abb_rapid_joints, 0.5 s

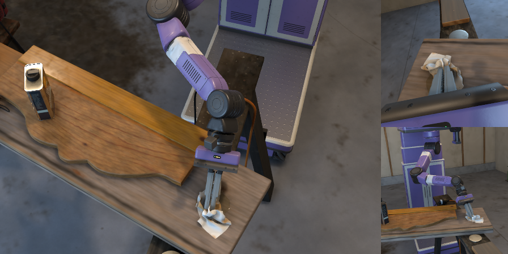R joints 41 66 -91 90 -152 57 56, 1035 57 816, 74 8 -67, 10 -99 0, 3. Torso joints 352. Camera 1563 175 1959, -54 -17 -83, -30 95 0
MoveAbsJ [41.0,65.9,-91.5,90.3,-152.1,56.7,56.1], vmax, fine, tool0;
g_MoveTo 3.2;
Set_torso [352.1];

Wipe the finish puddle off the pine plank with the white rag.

MoveAbsJ [37.7,64.7,-90.8,91.0,-154.6,59.9,58.6], vmax, fine, tool0;
g_MoveTo 5.0;
